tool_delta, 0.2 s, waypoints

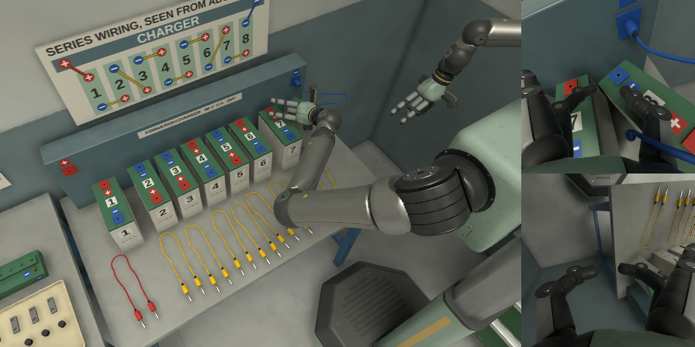R 543 933 897, -28 95 -16, -81 -32 -49, 26, tips 0 -23 129, 23 103 129, 0 21 131, -23 103 129. L 148 987 980, -37 53 76, 93 29 24, 34, tips 0 27 145, 23 -101 131, 0 -25 147, -23 -102 130. Base. Camera 1918, 2 82 57, 100 -2 0

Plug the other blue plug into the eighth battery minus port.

R500499499499500499499t500500500i500499500m500500500r500499501 L497501496499513499499t500499500i500498498m500500500r500499500 B500500500
